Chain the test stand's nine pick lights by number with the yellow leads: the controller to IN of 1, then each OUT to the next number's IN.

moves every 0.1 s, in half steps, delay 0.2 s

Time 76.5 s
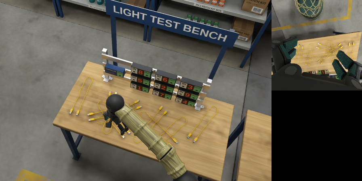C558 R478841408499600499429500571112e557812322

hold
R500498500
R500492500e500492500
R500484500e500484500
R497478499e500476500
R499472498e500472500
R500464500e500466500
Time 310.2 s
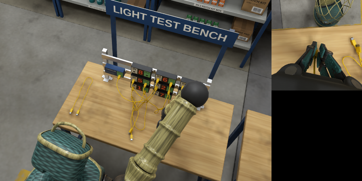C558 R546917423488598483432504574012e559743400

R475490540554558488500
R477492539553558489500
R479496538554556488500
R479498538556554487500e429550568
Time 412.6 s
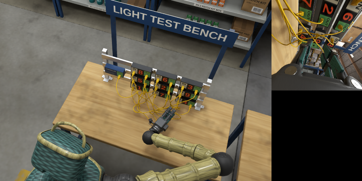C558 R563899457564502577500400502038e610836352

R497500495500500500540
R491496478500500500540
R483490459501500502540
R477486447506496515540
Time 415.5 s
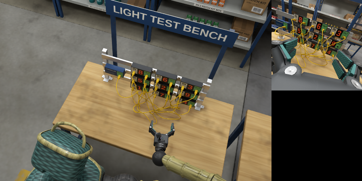C558 R545885430513514598599500487112e619818306

hold
hold
hold
hold
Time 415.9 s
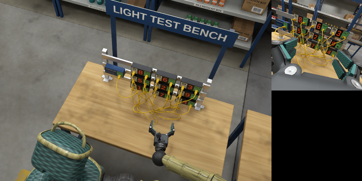C558 R545885430513514598599500487112e619818306

hold
hold
hold
hold
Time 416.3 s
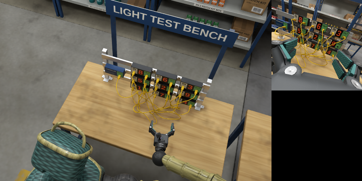C558 R545885430513514598599500487112e619818306

done
